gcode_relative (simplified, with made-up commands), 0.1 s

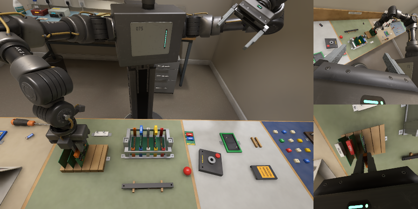R 542 -390 118, 0 0 -100, 25 97 0, 11. L 452 198 471, 26 -77 -58, -79 -51 33, 110. Base. Camera 873 -222 639, -66 26 -71, 29 95 7

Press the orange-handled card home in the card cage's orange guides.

T1 G91 G1 X0.0 Y0.0 Z19.5 A0.0 B0.0 C0.0 S0.0
